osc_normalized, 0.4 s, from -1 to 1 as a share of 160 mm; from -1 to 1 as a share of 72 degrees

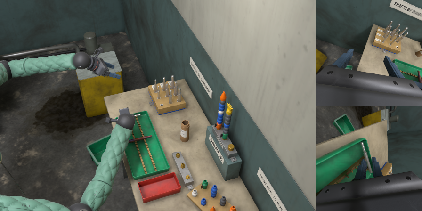R 678 461 56, -8 76 -64, -19 62 76, 18. L 616 678 188, 73 30 -61, 41 -91 4, 90. Base. Camera 861 -854 1459, -1 71 -71, 100 -1 -2

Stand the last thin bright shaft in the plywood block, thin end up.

[-0.054, -0.073, -0.017, 0.000, 0.000, 0.000, 0.68, 0.000, 0.003, -0.002, 0.000, 0.000, 0.000, -0.64, 0.000, 0.000, 0.000]
